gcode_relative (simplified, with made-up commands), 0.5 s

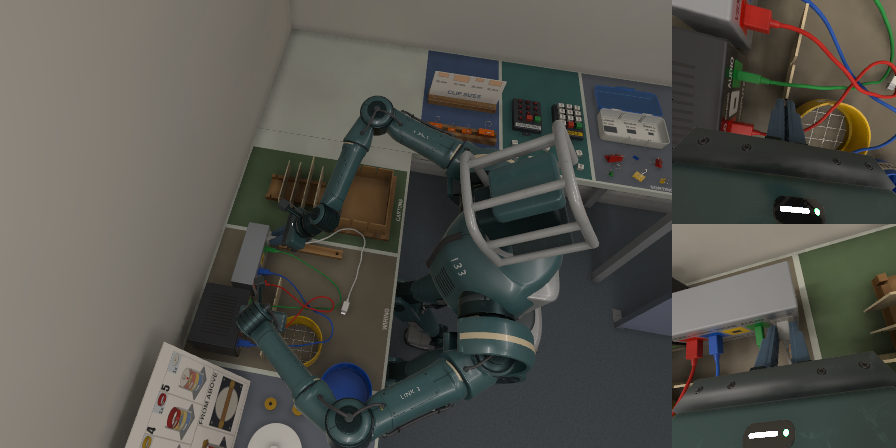R 570 -89 59, 67 -1 -74, -3 -100 0, 16. L 534 145 56, -2 -33 -94, -100 3 1, 2. Base. Camera 354 507 1221, 4 -50 -87, -99 -15 4

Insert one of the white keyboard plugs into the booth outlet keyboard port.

T1 G91 G1 X-2.5 Y-0.6 Z3.1 A0.0 B0.0 C0.0 S30.9
T2 G91 G1 X0.0 Y0.0 Z0.0 A0.0 B0.0 C0.0 S0.3
M100 (base) -0.3 -0.1 0.0
